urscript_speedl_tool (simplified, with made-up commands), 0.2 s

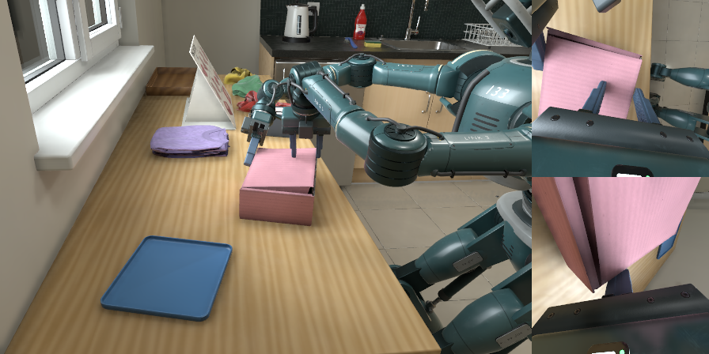R -28 430 982, -24 69 -68, 10 -68 -72, 0. L 114 384 946, 10 94 32, 99 -6 -12, 49. Base. Camera 488, 2 43 90, 100 -4 0

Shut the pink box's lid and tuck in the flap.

right: speedl(in_tool([0.000, 0.000, 0.000, 0.00, 0.00, 0.00]), a=5)
right: rq_move(254)
left: speedl(in_tool([-0.015, -0.007, 0.033, -0.29, -0.01, -0.08]), a=5)
left: rq_move(148)
set_base([0.000, 0.000, 0.00])
